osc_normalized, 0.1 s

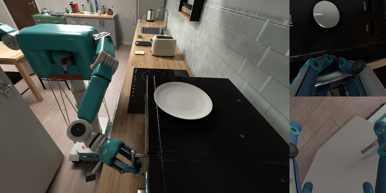R 327 -600 1258, 0 0 -100, 0 100 0, 126, tips 0 -73 123, 72 0 123, 0 72 123, -72 0 123. L 691 505 1065, 35 86 -37, 55 -51 -66, 0, tips 0 6 124, 10 0 124, 0 -8 124, -10 0 125. Camera 871 514 1510, -77 2 -64, -1 100 4

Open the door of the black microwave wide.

[0.000, 0.000, 0.000, 0.000, 0.000, 0.000, -1.00, 0.000, 0.000, 0.000, 0.000, 0.000, 0.000, 0.000, 0.000, 0.000, 0.000, 0.000, 0.000, -0.007, -0.034, 0.002, 0.000, 0.000, 0.000, 1.00, 0.000, -0.013, -0.001, 0.013, 0.000, -0.005, 0.000, -0.015, -0.001, -0.019, 0.000, -0.005]
